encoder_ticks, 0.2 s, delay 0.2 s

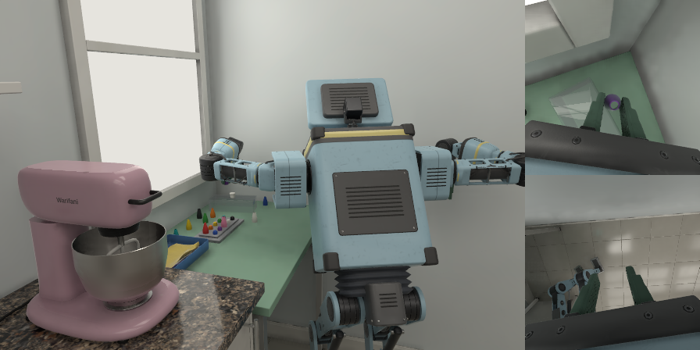R joints 118 109 -76 142 100 -97 48, 262 -434 116, 0 0 -100, -25 -97 0, 42. L joints 122 59 -86 81 69 -82 56, 635 488 127, 36 24 -90, 56 -83 0, 25. Torso joints 363. Base. Camera -1231 402 609, 97 -5 -24, -6 -100 -3
3389,3287,1183,3660,3182,946,2592,42,3438,2725,1073,2972,2835,1119,2690,25,363,0,0,2048

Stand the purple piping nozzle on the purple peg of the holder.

3389,3287,1183,3660,3183,945,2592,42,3422,2913,1097,3227,2888,1144,2587,21,362,0,0,2048
